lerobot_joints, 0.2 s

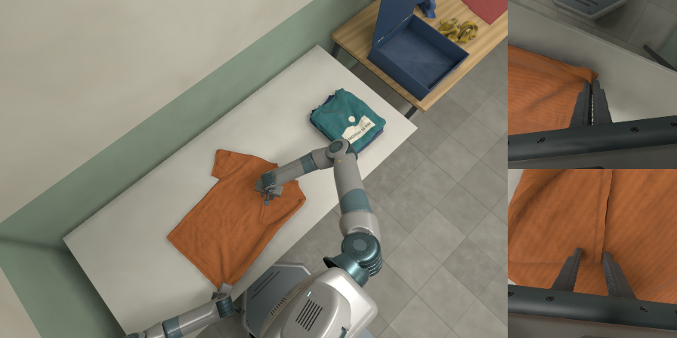R joints 60 45 -106 96 61 -58 -59, 504 -288 826, 0 0 -100, 85 53 0, 40. L joints 53 40 -123 129 15 -78 -37, 311 192 849, 24 0 -97, -48 87 -12, 4. Torso joints 935. Base. Camera 220 53 2425, 26 -23 -94, -67 -74 -1
{"right_j1.pos": 60.0, "right_j2.pos": 44.7, "right_j3.pos": -105.7, "right_j4.pos": 95.7, "right_j5.pos": 60.7, "right_j6.pos": -57.8, "right_j7.pos": -59.2, "right_grip.pos": 31, "left_j1.pos": 52.9, "left_j2.pos": 39.8, "left_j3.pos": -123.5, "left_j4.pos": 129.5, "left_j5.pos": 14.8, "left_j6.pos": -78.1, "left_j7.pos": -37.4, "left_grip.pos": 3, "t1.pos": 935.5, "forward.pos": 0.0, "left.pos": 0.0, "turn_left.pos": 0.0}

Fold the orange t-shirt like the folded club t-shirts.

{"right_j1.pos": 59.5, "right_j2.pos": 44.4, "right_j3.pos": -105.7, "right_j4.pos": 95.0, "right_j5.pos": 60.5, "right_j6.pos": -57.3, "right_j7.pos": -59.3, "right_grip.pos": 31, "left_j1.pos": 52.9, "left_j2.pos": 39.8, "left_j3.pos": -123.5, "left_j4.pos": 129.5, "left_j5.pos": 14.9, "left_j6.pos": -78.1, "left_j7.pos": -37.4, "left_grip.pos": 0, "t1.pos": 935.5, "forward.pos": 0.1, "left.pos": 0.0, "turn_left.pos": 0.0}
